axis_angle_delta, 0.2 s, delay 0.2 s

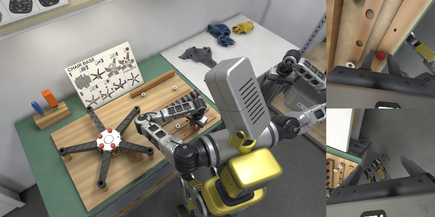R 300 -380 257, 0 0 -100, -57 -82 0, 110. L 317 35 50, 0 0 -100, -84 -54 0, 39. Base. Camera -231 401 1124, 55 -18 -81, -31 -95 -1

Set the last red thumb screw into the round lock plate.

left position: 0.1 0.0 0.0; gripper: 3.4
